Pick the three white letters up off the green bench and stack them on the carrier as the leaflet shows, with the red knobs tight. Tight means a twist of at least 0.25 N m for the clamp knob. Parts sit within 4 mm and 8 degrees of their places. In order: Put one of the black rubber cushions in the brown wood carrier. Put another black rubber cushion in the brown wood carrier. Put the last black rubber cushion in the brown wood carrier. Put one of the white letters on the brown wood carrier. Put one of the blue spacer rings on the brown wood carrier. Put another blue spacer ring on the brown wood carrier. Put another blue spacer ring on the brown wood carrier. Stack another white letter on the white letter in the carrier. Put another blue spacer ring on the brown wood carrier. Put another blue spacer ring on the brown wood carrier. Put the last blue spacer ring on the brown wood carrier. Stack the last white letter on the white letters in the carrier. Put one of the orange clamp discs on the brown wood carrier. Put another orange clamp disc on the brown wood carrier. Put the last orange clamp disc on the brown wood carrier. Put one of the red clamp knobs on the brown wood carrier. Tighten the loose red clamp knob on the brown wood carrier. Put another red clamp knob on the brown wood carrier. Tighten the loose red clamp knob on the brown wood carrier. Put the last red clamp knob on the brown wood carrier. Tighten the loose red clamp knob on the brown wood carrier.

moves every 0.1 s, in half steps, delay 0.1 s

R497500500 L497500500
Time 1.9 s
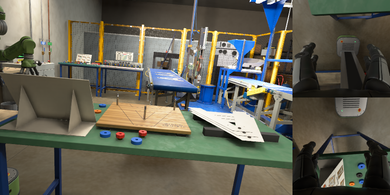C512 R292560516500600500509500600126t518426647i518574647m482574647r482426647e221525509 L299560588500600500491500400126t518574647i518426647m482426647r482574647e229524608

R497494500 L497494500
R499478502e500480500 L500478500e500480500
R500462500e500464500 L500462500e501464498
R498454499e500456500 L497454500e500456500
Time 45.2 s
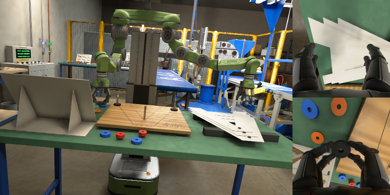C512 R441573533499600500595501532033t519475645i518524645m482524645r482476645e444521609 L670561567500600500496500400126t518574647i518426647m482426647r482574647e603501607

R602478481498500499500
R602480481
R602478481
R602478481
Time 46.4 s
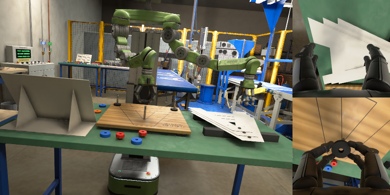C512 R502563521499600500595501532033t519475645i518524645m482524645r482476645e470509591 L670561567500600500496500400126t518574647i518426647m482426647r482574647e603501607

hold
hold
hold
R499498502
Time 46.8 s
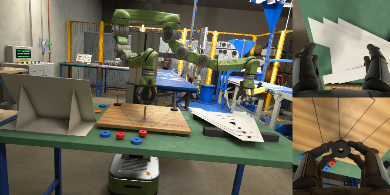C512 R504564521500600500595500532033t519475645i518524645m482524645r482476645e470509591 L670561567500600500496500400126t518574647i518426647m482426647r482574647e603501607

hold
R499504502
R498516503
R498526503
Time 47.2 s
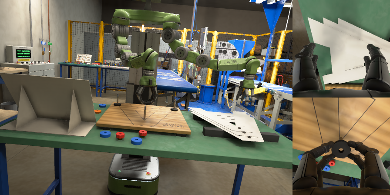C512 R504565521500600500595500532033t519475645i518524645m482524645r482476645e470510590 L670561567500600500496500400126t518574647i518426647m482426647r482574647e603501607

R498532503
R499536502
R498540503
R498548503
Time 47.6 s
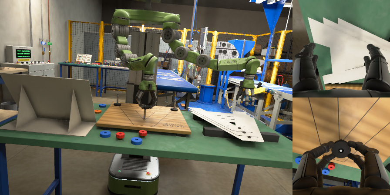C512 R504572521500600500595500532033t519475645i518524645m482524645r482476645e470511590 L670561567500600500496500400126t518574647i518426647m482426647r482574647e603501607

R498566503
R496586505
R498570499
R498532499
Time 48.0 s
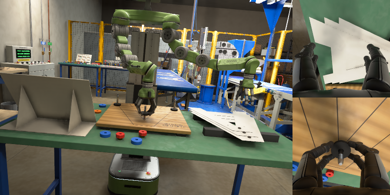C512 R504584521499600500595501532033t519474646i518523645m482523645r482476645e471514590 L669561568500600500496500400126t518574647i518426647m482426647r482574647e603501607

hold
hold
hold
hold
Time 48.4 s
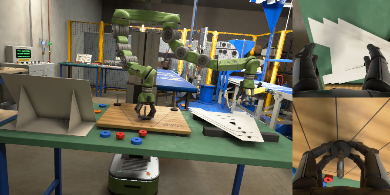C512 R504588521500600500595500532033t519475646i518524645m482523645r482476645e471515590 L670561567500600500496500400126t518574647i518426647m482426647r482574647e603501607

hold
hold
hold
R496500502
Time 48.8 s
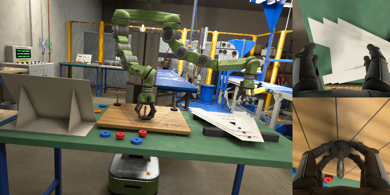C512 R504588520500600500595500532033t519475646i518524645m482523645r482476645e471515590 L670561567500600500496500400126t518574647i518426647m482426647r482574647e603501607

hold
hold
hold
Lt500500499i500491496m500491496r500498500
Lt500487504r500486504
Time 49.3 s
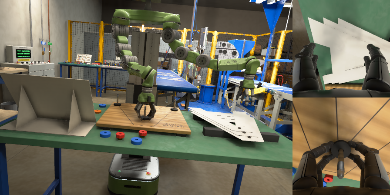C512 R504588520500600500595500532033t519475646i518524645m482523645r482476645e471514590 L670561567500600500496500400126t518574647i518426646m482426646r482574647e603501607

Lt500474507i500492496m500492496r500483505
Lt500474506r500483504
Lt500474504r500483503
Lt500481501r500483502
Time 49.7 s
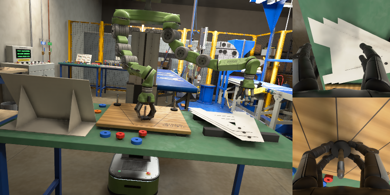C512 R504588520500600500595500532033t519475646i518524645m482523645r482476645e471514590 L670561567500600500496500400119t518552653i518417642m482417642r482559651e603501607

Lt500486500r500483501
Lt500491499r500483500
Lt500493498r500483499
Lt500494498r500485498
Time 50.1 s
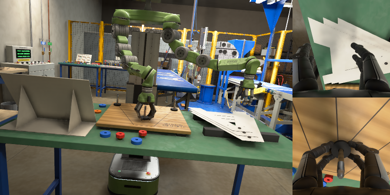C512 R504588520500600500595500532033t519475646i518524645m482524645r482476645e471514590 L670561567500600500496500400099t518532653i518417642m482417642r482539653e603501607

Lt500494498r500489498
Lt500493497r500492497
Lt500494497r500493497
Lt500494496r500494497
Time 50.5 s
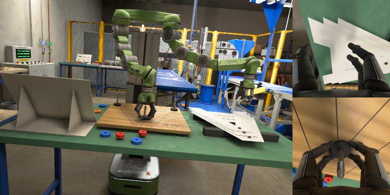C512 R504588520500600500595500532033t519475646i518524645m482524645r482476645e471514590 L670561567500600500496500400091t518523651i518417642m482417642r482523650e603501607

Lt500495497r500495497
hold
Lr500498499
hold
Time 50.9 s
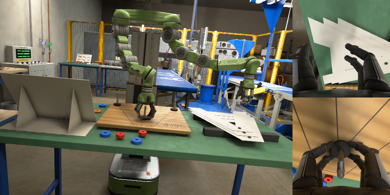C512 R504588520500600500595500532033t519475646i518524645m482524645r482476645e471514590 L670561567500600500496500400084t518516646i518417642m482417642r482516646e603501607

hold
Rt500506499i500491498m500491498r500508498 L483500502
R498502503t501500500i500499500m500499500r500501500 L469504501503500500500
Rt500499500i500501500m500501500r500499500 L447514496506500499500
R496498502t500498500i500502500m500502500r500499500 L429520492506498499500
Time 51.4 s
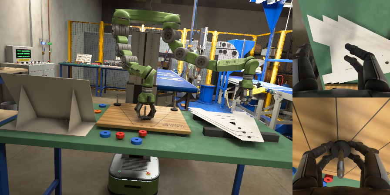C512 R504588520500600500595500532034t519474646i518524645m482524646r482475645e471514590 L667562567500600501496501400084t518516646i518417642m482417642r482516646e601503607

R496488502t499498500i500502500m500502500r500498500 L411526493507498501500
R498472503t500497500i500502500m500503500r500498500 L404528492510498500500
R498444503t500491500i500510500m500511500r500491500 L408528493510500500500
R499422504t500486501i500516501m500516501r500485501 L421526493507500501500
